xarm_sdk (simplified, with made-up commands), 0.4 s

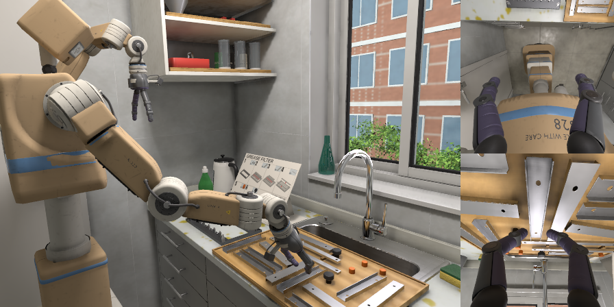R 530 -493 63, 48 -3 -88, 6 100 0, 32, tips 0 -25 146, 0 24 147. L 284 14 504, 0 0 -100, 0 -100 0, 126, tips 0 75 146, 0 -74 147. Base. Camera -127 -1043 552, 59 79 -17, 80 -60 -4
right.set_servo_cartesian([530.3, -492.8, 63.0, 179.8, 28.8, 176.4])
right.set_gripper_position(214)
right.move_thumb(0.0, -24.6, 146.2)
right.move_index(0.0, 23.7, 146.8)
left.set_servo_cartesian([284.0, 14.1, 504.0, -179.9, 0.1, 0.0])
left.set_gripper_position(850)
left.move_thumb(0.0, 74.6, 146.0)
left.move_index(0.0, -74.0, 146.6)
base.move(0.0, 0.0, 0.0)

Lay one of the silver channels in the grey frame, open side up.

right.set_servo_cartesian([530.8, -494.3, 44.1, 180.1, 28.4, 176.5])
right.set_gripper_position(215)
right.move_index(0.0, 24.0, 146.9)
left.set_servo_cartesian([284.3, 14.1, 504.0, -180.0, 0.0, 0.0])
